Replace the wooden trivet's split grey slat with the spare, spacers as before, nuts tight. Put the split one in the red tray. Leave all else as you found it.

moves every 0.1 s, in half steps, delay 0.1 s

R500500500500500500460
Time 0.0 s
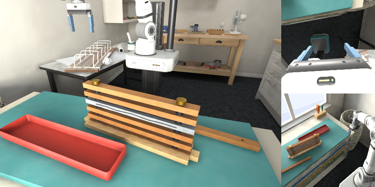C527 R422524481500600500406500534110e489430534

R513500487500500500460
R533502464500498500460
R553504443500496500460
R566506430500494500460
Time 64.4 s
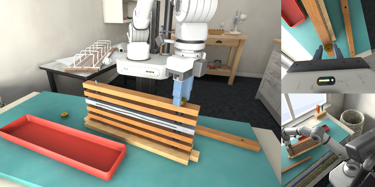C527 R526555350500600500568500573037e510467437

hold
hold
hold
hold
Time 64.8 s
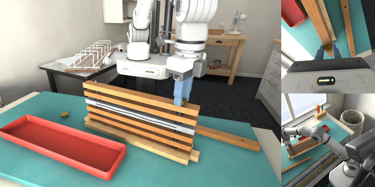C527 R527555350500600500568500573027e510467437

hold
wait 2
R500500500500454500500
R500500500500406500500
R500500500500388500500
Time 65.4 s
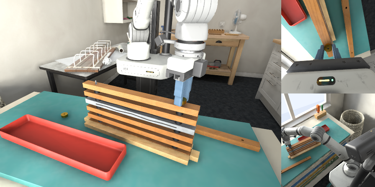C527 R527555350500600500559500581027e510467437

R500500500500388500500
R500500500500388500500
R500500500502388501500
R500500500502386501500
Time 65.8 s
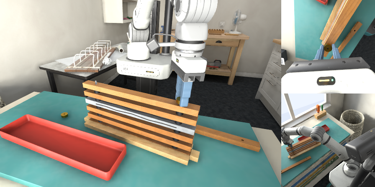C527 R527555350500600500480500598027e510467437

R500500500500386500500
R500500500500388500500
R500502500502388501500
R500502500502388501500
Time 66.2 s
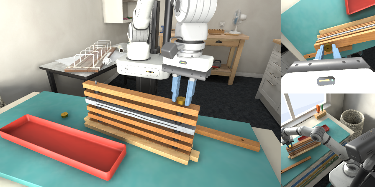C527 R527555350500600500409500541027e510467437

R500502500502388501500
R500502500502386501500
R500502500502386501500
R500502500500388500500
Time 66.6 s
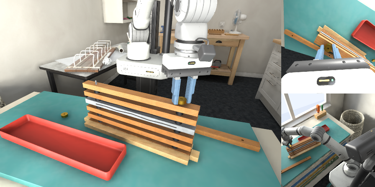C527 R527555350500600500405501470027e510467437

R500502500500388500500
R500502500499386502500
R500502500500386500500
R500502500500388500500
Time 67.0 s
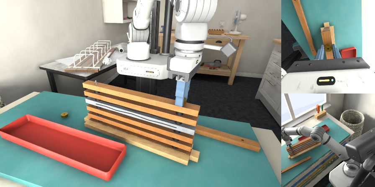C527 R527555350500600500459500409027e510467437

R500502500500388500500
R500502500500388500500
R500502500500386500500
R500502500500386500500
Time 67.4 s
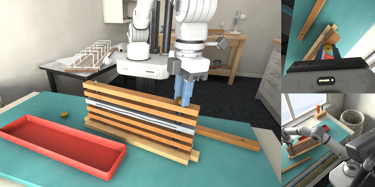C527 R527555350500600500540500408027e510467437

R500502500500388500500
R500502500500388500500
R500502500500394500510
R500500500500434500509
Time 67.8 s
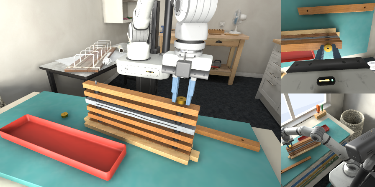C527 R527555350500600500597500477027e510467437

R500500500500476500500
hold
R499498502500508500500
R499498502500546500500
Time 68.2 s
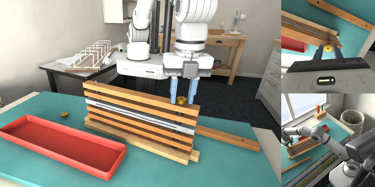C527 R527555350500600500600500497036e510467437

R500498500499588502500
R500500500499610502500
R502500501500612500500
R500500500500612500500
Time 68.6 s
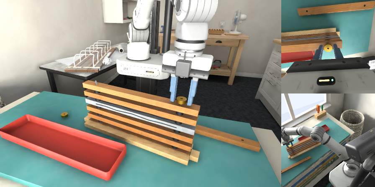C527 R527555350500600500578500438036e510467437

R500500500500612500500
R500500500500614500500
R500498500500614500500
R500498500500612500500
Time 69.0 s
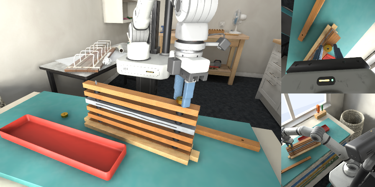C527 R527555350500600500516500401036e510467437

R500500500499612502500
R499500502499612502500
R501500503500612500500
R500498500498612499500
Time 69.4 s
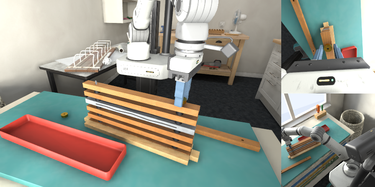C527 R526555350500600500438500422036e510467437

R500500500498614499500
R500500500500614500500
R500500500500612500500
R500500500500612500500
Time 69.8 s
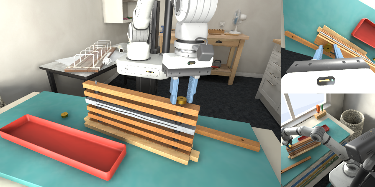C527 R526555350500600500400500494036e510467437

R500498500500612500500
R500498500500612500500
R500500500500612500500
R499500502500612500500
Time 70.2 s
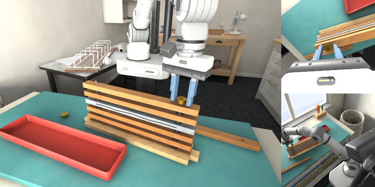C527 R526555350500600500428500570036e510467437

R499500502497614501500
R502498501497614501500
R502498501500612500500
R500500500500612500500
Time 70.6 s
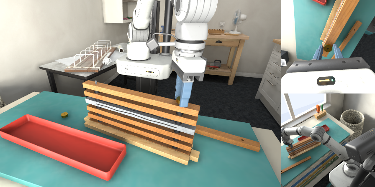C527 R527555350500600500514500599036e510467437

R498502499500606500500
R500500500500566500500
R500498500500524500500
hold
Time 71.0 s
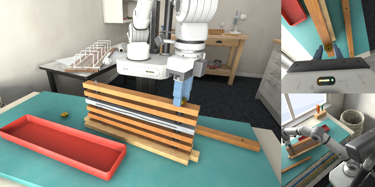C527 R526555350500600501568500573036e510467437

R502500501500500500464
hold
hold
hold
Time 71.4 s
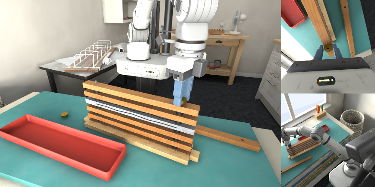C527 R527555350500600501569500573028e510467437

hold
hold
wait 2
R500500500500452500500
R500500500500406500500
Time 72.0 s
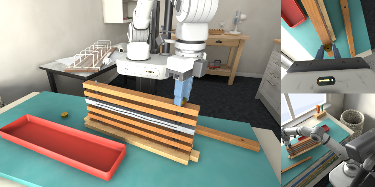C527 R527555350500600501566500575027e510467437

R499500502500390500500
R500500500500388500500
R500500500500386500500
R500500500500388500500
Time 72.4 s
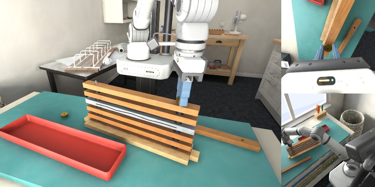C527 R527555350500600500479500598027e510467437

R500500500500388500500
R500500500500386500500
R500500500502386501500
R500500500502388501500
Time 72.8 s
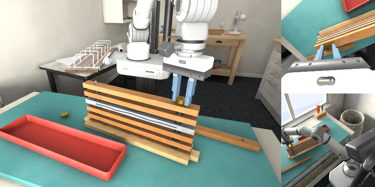C527 R527555350500600500413500550027e510467437

R500500500502388501500
R500500500502388501500
R500500500502388501500
R500500500502386501500
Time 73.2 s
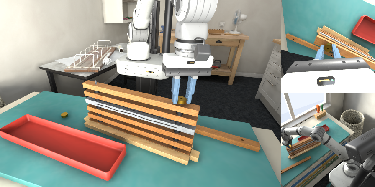C527 R527555350500600500402500480027e510467437

R500500500502386501500
R500500500500388500500
R500500500500388500500
R500500500500388500500
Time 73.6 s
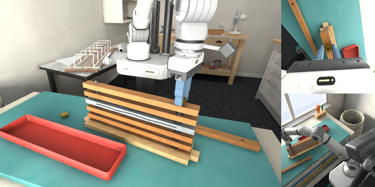C527 R526555350500600500449500414027e510467437

R500500500500386500500
R500502500500386500500
R500502500500388500500
R500502500502388501500
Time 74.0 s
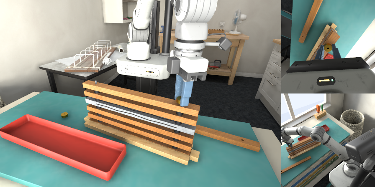C527 R526555350500600500540500408027e510467437

R500502500502388501500
R500502500500388500500
R502502501500386500500
R502502501500394500500
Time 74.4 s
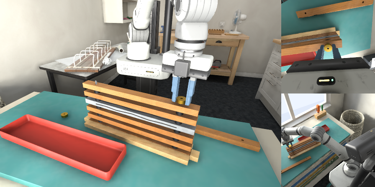C527 R526555350500600500591500458027e510467437

R500502500502434501500
R499502502502476501500
hold
hold
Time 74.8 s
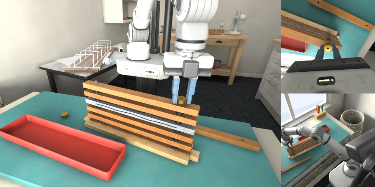C527 R526555350500600500600500497027e510467437

R500498500
R500494500
hold
hold
hold
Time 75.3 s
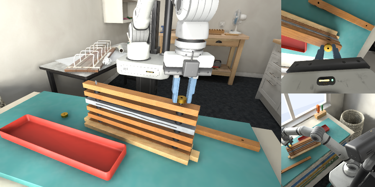C527 R527554350500600500600501497027e510467437

R500502500
R500506500
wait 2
R500502500500500500510
R500500500
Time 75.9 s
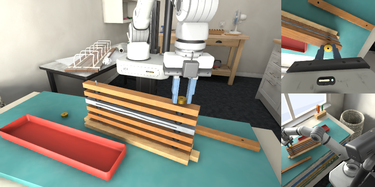C527 R527555350500600500600500497027e510467437

hold
hold
hold
hold
R499498502500508500500
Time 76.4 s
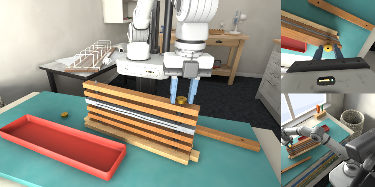C527 R527555350500600500600500497037e510467437

R499498502500546500500
R500500500498588499500
R500500500498608499500
R500500500500612500500
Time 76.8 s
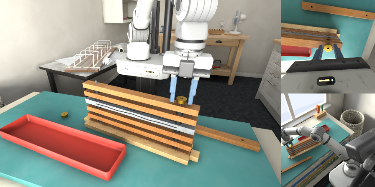C527 R526555350500600500594500465037e510467437

R500500500500612500500
R502500501500612500500
R502498501500614500500
R500498500500614500500
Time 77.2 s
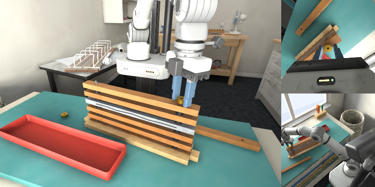C527 R526555350500600500537500407037e510467437

R500500500500612500500
R500500500500612500500
R500500500500612500500
R500500500500604500500
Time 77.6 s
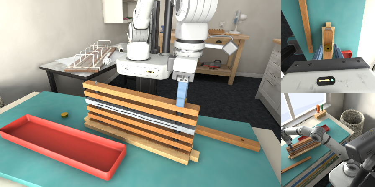C527 R527555350500600500446500416037e510467437

R499500502500566500500
R499500502500526500500
hold
R500500500500500500463
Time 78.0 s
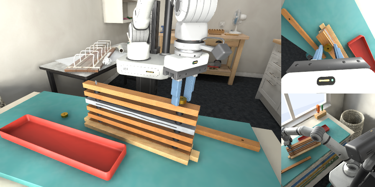C527 R526555350500600500417500444037e510467437

hold
hold
hold
hold
hold
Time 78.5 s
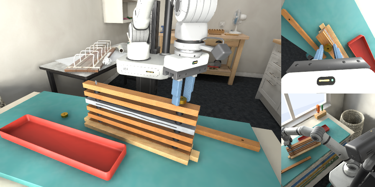C527 R526555350500600500418500443028e510467437

hold
hold
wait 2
R500500500500452500500
R500500500500406500500
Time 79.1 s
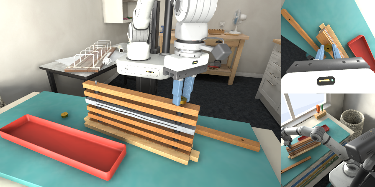C527 R526555350500600500420500440027e510467437

R500500500500390500500
R500500500500388500500
R500500500500388500500
R502500501500388500500
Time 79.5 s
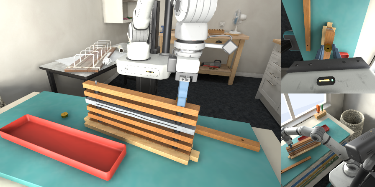C527 R526555350500600500499500400027e510467437

R502500501500388500500
R500500500500386500500
R500500500500386500500
R500500500500388500500
